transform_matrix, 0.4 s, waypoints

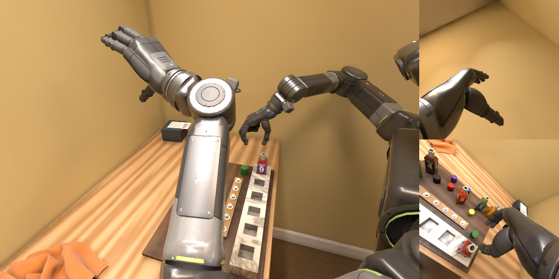R 495 -105 177, -2 0 -100, 89 45 -1, 49, tips 14 15 124, 24 79 125, 6 79 125, -10 40 66, -22 40 59. L 603 274 488, 94 0 -34, -34 0 -94, 96, tips 15 12 123, 21 -106 124, 4 -106 125, -13 -107 122, -28 -104 102. Camera 199 528 574, 55 -68 -49, -78 -62 -2
right matrix: -0.448 0.894 -0.016 0.495 0.894 0.448 0.001 -0.105 0.008 -0.013 -1.000 0.177; gripper: 0.049; thumb: 0.014 0.015 0.124; index: 0.024 0.079 0.125; middle: 0.006 0.079 0.125; ring: -0.010 0.040 0.066; little: -0.022 0.040 0.059
left matrix: 0.002 -0.339 0.941 0.603 -1.000 0.001 0.002 0.274 -0.001 -0.941 -0.339 0.488; gripper: 0.096; thumb: 0.015 0.012 0.123; index: 0.021 -0.106 0.124; middle: 0.004 -0.106 0.125; ring: -0.013 -0.107 0.122; little: -0.028 -0.104 0.102

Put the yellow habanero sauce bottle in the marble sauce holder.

right matrix: -0.721 0.693 -0.011 0.602 0.693 0.721 -0.005 -0.074 0.004 -0.011 -1.000 0.178; ring: -0.010 0.040 0.065
left matrix: 0.001 -0.341 0.940 0.604 -1.000 0.000 0.001 0.275 -0.001 -0.940 -0.341 0.487
